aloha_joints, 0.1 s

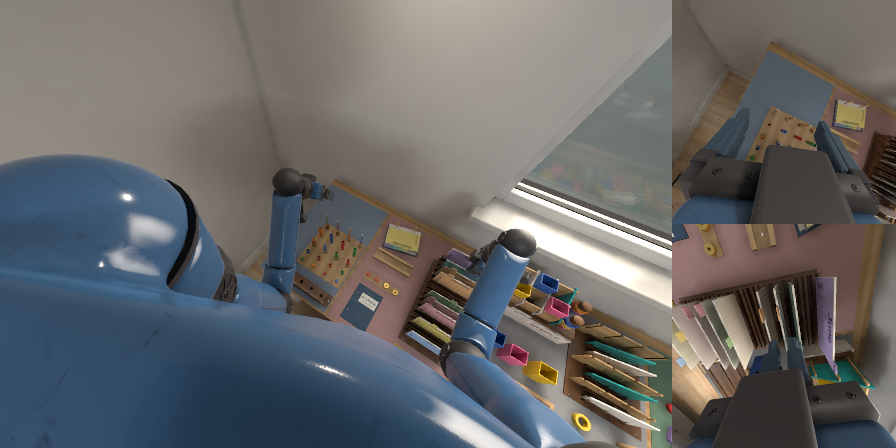R joints 8 14 97 0 -111 -89, 512 -274 965, 0 0 -100, 99 -14 0, 14. L joints 16 2 129 9 -97 -3, 510 300 1084, 57 0 -82, 13 -99 9, 94. Torso joints 785. Base. Camera 92 29 1695, 47 22 -86, 43 -90 0
[0.271, 0.037, 2.247, 0.154, -1.697, -0.050, 1.00, 0.133, 0.251, 1.695, -0.003, -1.944, -1.562, 0.15, 0.785, 0.000, 0.000, 0.000]

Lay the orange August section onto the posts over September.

[0.271, 0.037, 2.248, 0.153, -1.697, -0.050, 1.00, 0.133, 0.242, 1.663, -0.002, -1.901, -1.561, 0.15, 0.785, 0.000, 0.000, 0.000]
